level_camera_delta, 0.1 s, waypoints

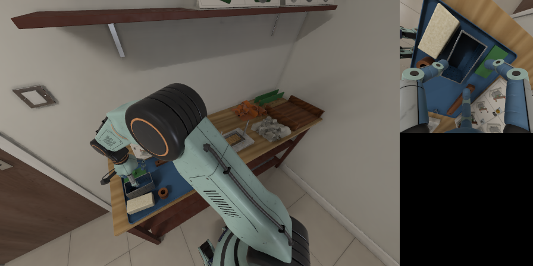R -308 595 297, 1 100 2, -50 -1 87, 77, tips 0 -47 147, 40 23 147, -40 23 147. Base. Camera 712, 0 71 70, 100 0 0

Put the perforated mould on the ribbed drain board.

R500500500500500500501t500500500i501500500m500500500 B500500500
